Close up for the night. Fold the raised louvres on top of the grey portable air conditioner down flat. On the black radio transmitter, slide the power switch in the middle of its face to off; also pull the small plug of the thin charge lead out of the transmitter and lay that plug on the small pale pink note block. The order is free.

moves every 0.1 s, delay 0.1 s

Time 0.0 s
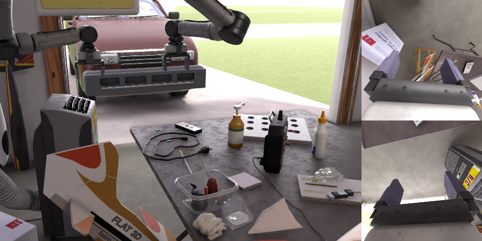C518 R494579663500600500405500469094e550527604 L402583639500600500595500531094e333541595

hold
B505500495
B518500483
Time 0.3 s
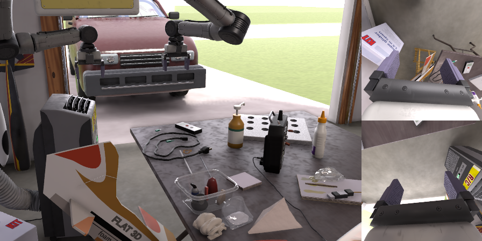C518 R495579663500600500405500469094e550527604 L402583639500600500595500531094e333541596

B530500470
B534501467
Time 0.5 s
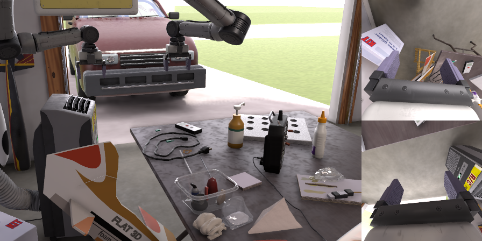C518 R497579665500600500404500473094e551527604 L404584646500600500596500527094e333541605

B524501476
hold
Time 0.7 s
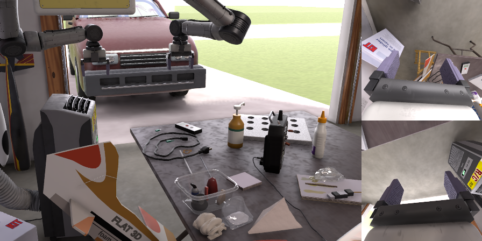C518 R500578669500600501403500476094e551527604 L405583653500600500597500524094e333541611

hold
hold
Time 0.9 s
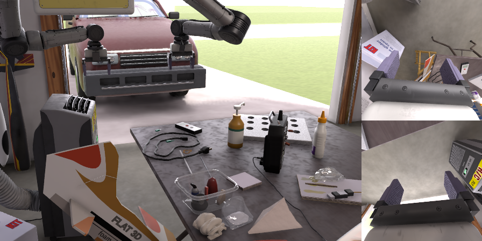C518 R500579669500600500403500477094e551527605 L406583653500600500597500523094e334541615

hold
hold
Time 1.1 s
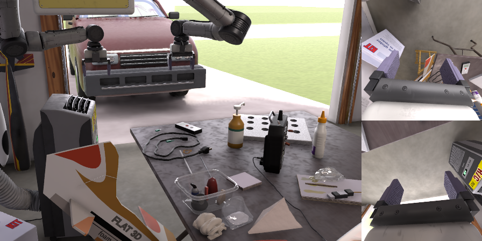C518 R500579668500600500403500477094e551527604 L406583653500600500597500523094e334541614

hold
hold
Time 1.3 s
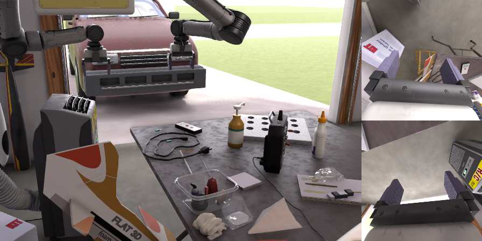C518 R500579668500600500403500477094e551527604 L406583653500600500597500523094e334541614

hold
hold
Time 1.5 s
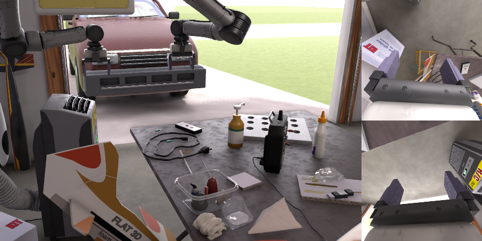C518 R500579668500600500403500477094e551527604 L406583653500600500597500523094e334541614

R500503500e500503500 L500503500e500503500
R500510500e500510500 L500510500e500510500
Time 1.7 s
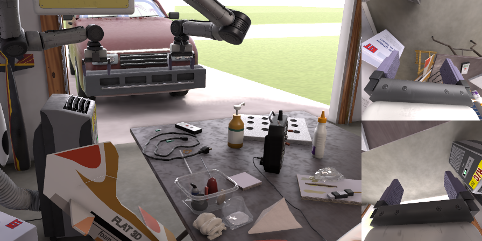C518 R500579669500600500403500477094e551528604 L406584653500600500597500523094e334542614

R500517500e500518500 L500518500e500518500
R500523499e500522500 L500523499e500522500
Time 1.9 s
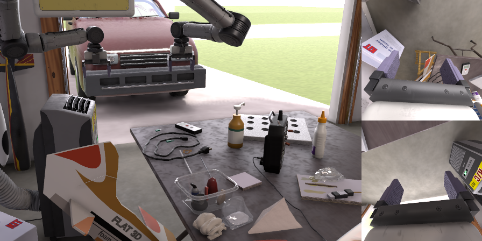C518 R500583669500600500403500477094e551531604 L406588653500600500597500523094e334545614

R500528500e499524499 L500527500e501524499
R500527500e499524499 L500527500e501523498
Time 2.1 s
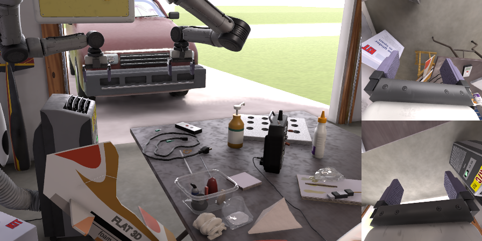C518 R500587668500600500403500477094e551534604 L406592653500600500597500523094e334548614

R500523500e499522500 L500523500e500522499
R500520500e500521500 L500520500e500521500
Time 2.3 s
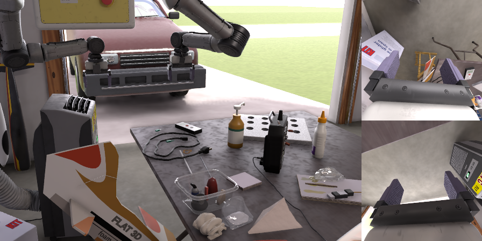C518 R500594668500600500403500477094e550541604 L406598653500600500597500523094e334555614

R500519500e501520500 L500519500e500521500
R500520500e500521500 L500520500e500521500
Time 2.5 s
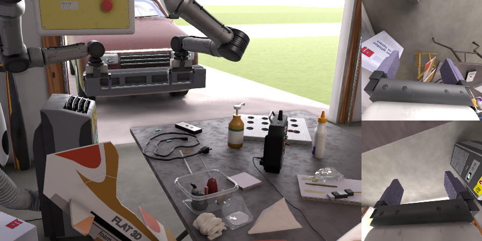C518 R500598668500600500403500477094e550546604 L406603653500600500597500523094e334560614

R500520500e500520500 L500520500e500520501
R500521500e500520500 L500521500e500520500
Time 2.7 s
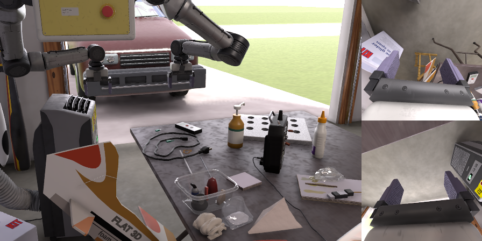C518 R500603668500600500403500477094e550550604 L406607653500600500597500523094e334564614

R500519500e500520500 L500519500e500520500
R500515500e501519501 L500515500e499519501
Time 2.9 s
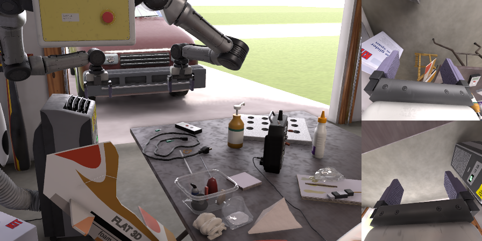C518 R500607668500600500403500477094e550554604 L406611653500600500597500523094e334568614

R500508500e502512501 L500508500e499512502
hold
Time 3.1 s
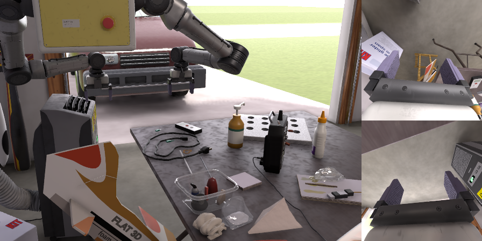C518 R500609668500600500403500477094e550556604 L406613653500600500597500523094e334570614

hold
hold
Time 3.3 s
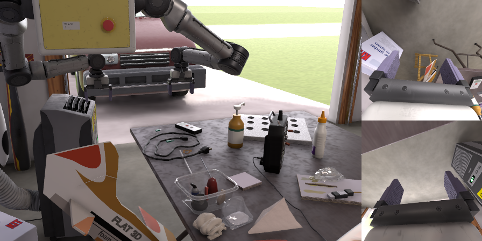C518 R500609669500600500403500477094e551557604 L406613653500600500597500523094e334571615

hold
L495501504500500500460
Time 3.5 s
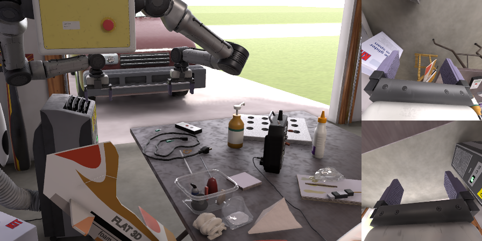C518 R500609668500600500403500477094e551557604 L406613653500600500597500523094e334571614

R500500500 L488500510500501500460
L476500519500501500460
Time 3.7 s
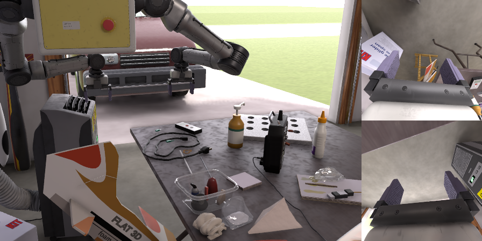C518 R500609668500600500403500477094e551557604 L404613654500600500597500523090e332570615

L465501527500502500460
L457501534500503500460
